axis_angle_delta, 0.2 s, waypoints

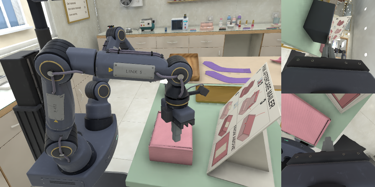R 477 -223 137, 0 -1 -100, 53 -85 0, 0. L 398 393 81, 62 -78 -9, 14 0 99, 0. Base. Camera 463 -723 545, -16 88 -45, 99 14 -7

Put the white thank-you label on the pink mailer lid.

right position: 0.0 0.1 0.0; rotation: -0.43 -0.34 0.84 0.5; gripper: 0.0
left position: 0.0 0.0 0.0; rotation: 0.13 0.97 0.19 0.5
base: 0.0 0.0 0.0
